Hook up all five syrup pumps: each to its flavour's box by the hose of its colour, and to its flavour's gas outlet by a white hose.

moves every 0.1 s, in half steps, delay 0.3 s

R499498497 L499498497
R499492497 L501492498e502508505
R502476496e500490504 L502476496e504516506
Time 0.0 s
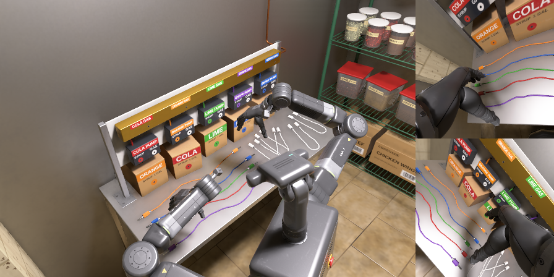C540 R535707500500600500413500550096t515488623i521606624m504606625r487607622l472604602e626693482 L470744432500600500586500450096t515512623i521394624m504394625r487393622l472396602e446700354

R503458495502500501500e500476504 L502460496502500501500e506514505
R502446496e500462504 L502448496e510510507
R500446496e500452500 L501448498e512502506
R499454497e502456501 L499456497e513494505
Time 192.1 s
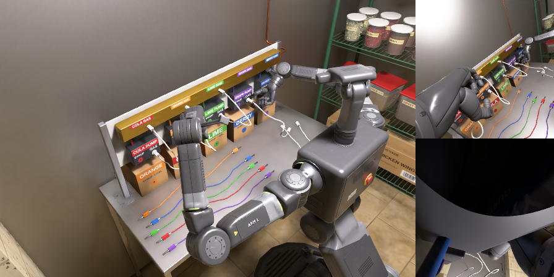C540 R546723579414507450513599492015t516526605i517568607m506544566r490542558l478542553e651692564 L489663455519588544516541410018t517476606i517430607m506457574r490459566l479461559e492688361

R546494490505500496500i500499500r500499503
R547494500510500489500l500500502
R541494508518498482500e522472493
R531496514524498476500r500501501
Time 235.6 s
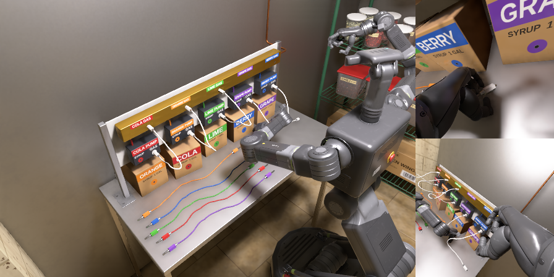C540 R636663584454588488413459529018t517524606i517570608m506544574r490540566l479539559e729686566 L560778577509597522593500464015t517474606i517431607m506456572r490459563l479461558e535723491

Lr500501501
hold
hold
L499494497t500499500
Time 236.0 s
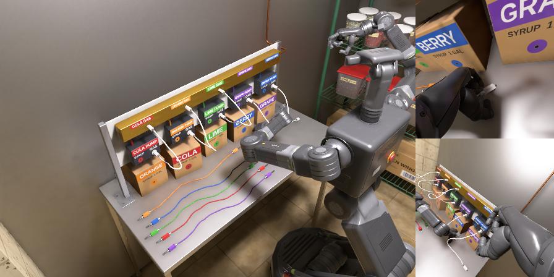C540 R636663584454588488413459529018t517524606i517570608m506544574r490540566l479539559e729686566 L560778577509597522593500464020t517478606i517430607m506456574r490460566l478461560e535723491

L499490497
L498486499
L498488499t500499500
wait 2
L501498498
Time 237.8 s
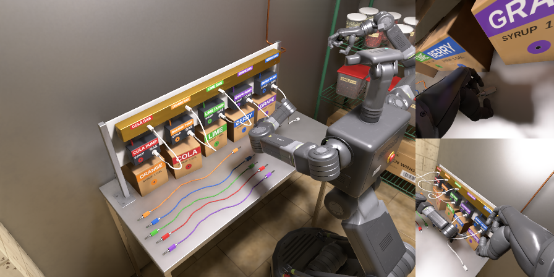C540 R636663584454588488413459529018t517524606i517570608m506544574r490540566l479539559e729686566 L561774577501600502597500476018t517476606i517430607m506456574r490460566l478461560e545719500

hold
Lm500504500r500503501l502502501
Lm500500505r500499506l501499505
Lm500499506r499499506l500499505
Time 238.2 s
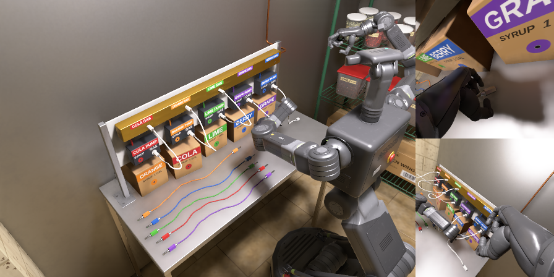C540 R636663584454588488413459529018t517524606i517570608m506544574r490540566l479539559e729686566 L562774577500600499597500478018t517476606i517430607m506456574r490460566l478461560e548718502

Lm500498506r499499506l499499506
Lm500500505r499498506l499499506
Lr500498507l499499506
Lm500501504r500497507l499498506
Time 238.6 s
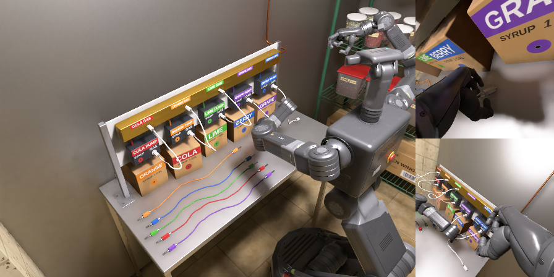C540 R636663584454588488413459529018t517524606i517570608m506544574r490540566l479539559e729686566 L562774577500600499597500478018t517476606i517429607m506457580r489460572l479461564e548718502

Lm500501504r500497507l499498506
Lr500497506l500497505
Lm500500504r500498505l500497505
Lm500500504r500499504l500496505
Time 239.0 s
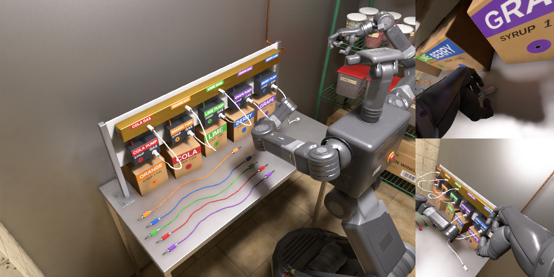C540 R636663584454588488413459529018t517524606i517570608m506544574r490540566l479539559e729686566 L562774577500600499597500478018t517476606i517429607m506458584r489458579l478460571e548718502

Lr500500504l499496505
Lm500501503r500500504l499496505
Lm500501503r500500503l499498504
Lm500500503r500500503l499499503
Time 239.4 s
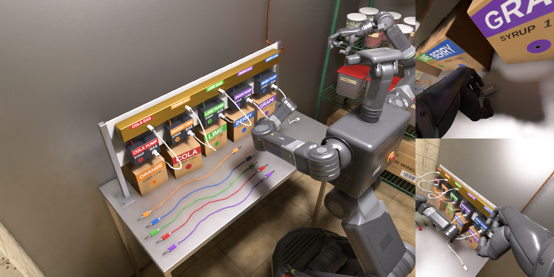C540 R636663584454588488413459529018t517524606i517570608m506544574r490540566l479539559e729686566 L562774577500600499597500478017t517476606i517429607m506458590r489455587l477455579e548718502

Lm500500504r500500503l500499503
Lm500500504r500500503l500499503
Lm500500504r500500503l500499503
Lm500500504r500500503l500499503
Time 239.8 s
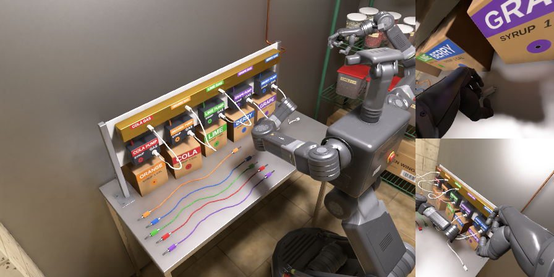C540 R636663584454588488413459529018t517524606i517570608m506544574r490540566l479539559e729686566 L562774577500600499597500478017t517476606i517429607m506459593r489455591l476452584e548718502

Lm500500504r500499504l500499503
Lm499500504r500499504l500499503
Lm499499504r500499504l501499503
Lm500499504r500499503l501499503
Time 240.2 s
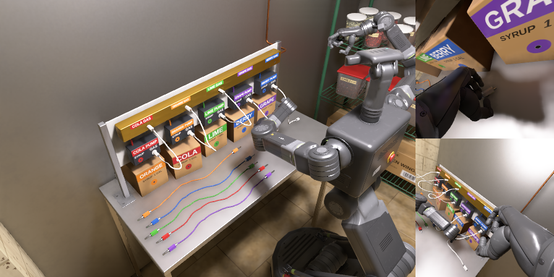C540 R636663584454588488413459529018t517524606i517570608m506544574r490540566l479539559e729686566 L562774577500600499597500478017t517476606i517429607m506459599r489455596l476451588e548718502

Lm500498505r500499503l500498503
Lm500497505r500499503l500498503
Lm500496505r500499503l500498503
Lm500497505r500499503l500498503
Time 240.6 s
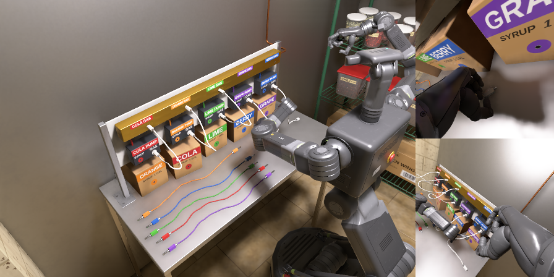C540 R636663584454588488413459529018t517524606i517570608m506544574r490540566l479539559e729686566 L562774577500600499597500478017t517476606i517429607m505459603r489454600l477450592e548718502

Lr500499503
Li499501500m500500503r500499503l500498502
Lr500499503l500498502
Lm500501502r500499503l500498502
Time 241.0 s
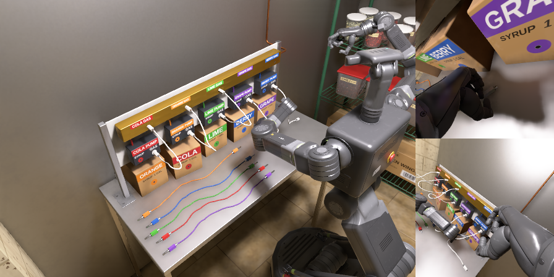C540 R636663584454588488413459529018t517524606i517570608m506544574r490540566l479539559e729686566 L562774577500600499597500478019t517476606i518429607m505456610r489452605l476447596e548718502

Lm500499503r499498503l499498502
Lm500498504r499498503l499498502
Lm499496504r500498503l499498502
Lm499495505r500498503l500499502
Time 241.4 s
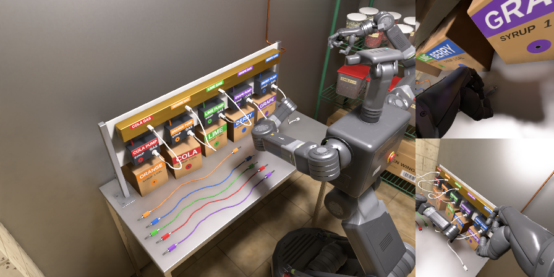C540 R636663584454588488413459529018t517524606i517570608m506544574r490540566l479539559e729686566 L562774577500600499597500478018t517476606i518430608m505457613r489451609l476445599e548718502

Lr500498503l500498502
Lm500496504r500498503l500498502
Lm500496504r500498503l500498502
Lt500499500i500501500m501499499r500503498l501504498
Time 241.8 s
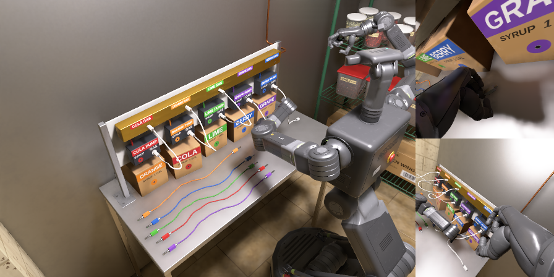C540 R636663584454588488413459529018t517524606i517570608m506544574r490540566l479539559e729686566 L562774577500600499597500478019t517476606i517430607m504454617r488448613l475442602e548718502

Lt500498499i500502499m501508471r502517467l505522472
Lt501492498i501507498m501504456r502513451l504519457
Lt502487496i502512495m501499465
Lt500501501i500499501m501497487r500499485l501500486
Lt499506502r500500498l500500496
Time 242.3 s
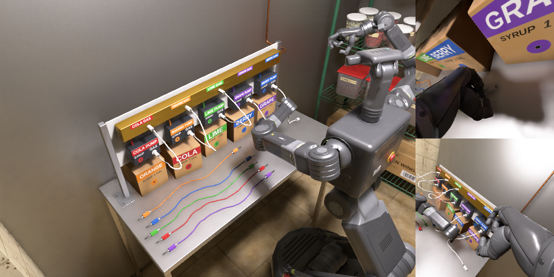C540 R636663583454588488413459529018t517524606i517570608m506544574r490540566l479539559e729686566 L562774577500600499597500478016t517475606i517431607m505457609r489455605l477451595e548718502

Lm500499499r500499499
Li499498501r500499499
Lt500501500
Lr500500499
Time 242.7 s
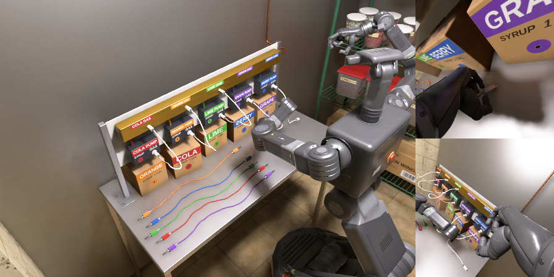C540 R636663584454588488413459529018t517524606i517570608m506544574r490540566l479539559e729686566 L562774577500600499597500478011t517472606i518434607m506458576r490461568l480461561e548718502

hold
hold
hold
hold
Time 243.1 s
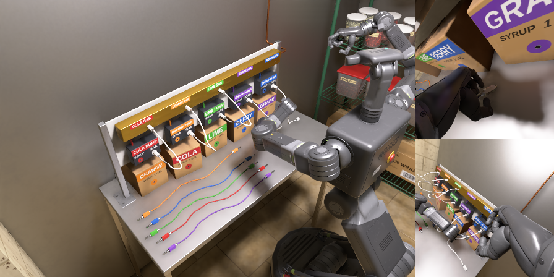C540 R636663584454588488413459529018t517524606i517570608m506544574r490540566l479539559e729686566 L562774577500600499597500478015t517474606i517432608m506456574r490460567l479461559e548718502

L502498501500492500500
L503498504500484500500
L504498506500482500500
L503498504500486500500
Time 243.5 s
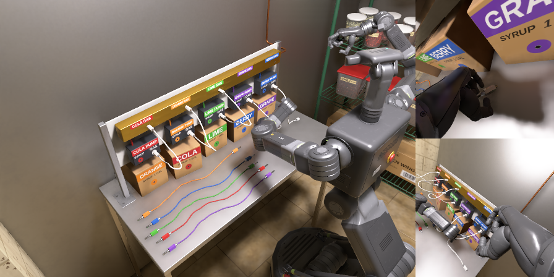C540 R636663584454588488413459529018t517524606i517570608m506544574r490540566l479539559e729686566 L562774577500600499597500478015t517474606i517432608m506456574r490460566l479461559e548718502

L502498501500492500500
hold
hold
hold
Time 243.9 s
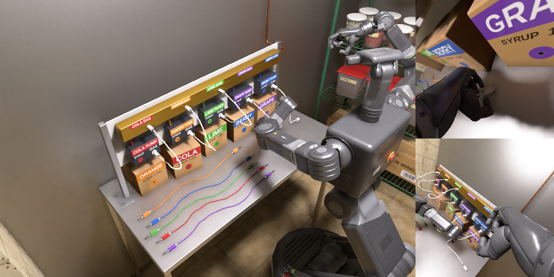C540 R636663584454588488413459529018t517524606i517570608m506544574r490540566l479539559e729686566 L562774578500600499599500488015t517474606i517432608m506456574r490460566l479461559e552718505

hold
Lt501495500i501505500
hold
Li500505500
Lt500498500i500505500
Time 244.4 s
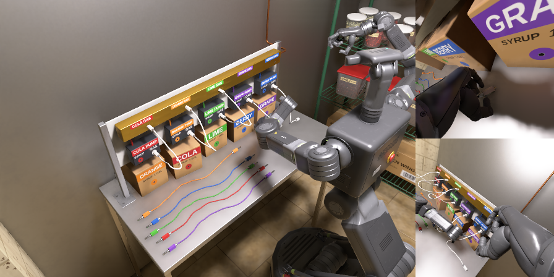C540 R636663584454588488413459529018t517524606i517570608m506544574r490540566l479539559e729686566 L562774578500600499599500490015t517474606i517432608m506456574r490460566l479461559e553718505

Li501505500
Lt500498500i501505500
Lt500497500i501505500
Lt500500499i500501499
